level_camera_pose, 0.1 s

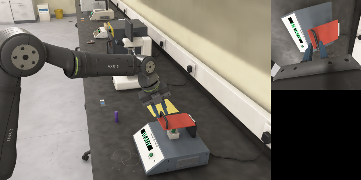R 99 527 798, 34 94 8, 91 -35 22, 24. Camera 734, 0 47 88, 100 1 0
R525632450534594508591465522024

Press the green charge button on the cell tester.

R520631446534594508591465522018
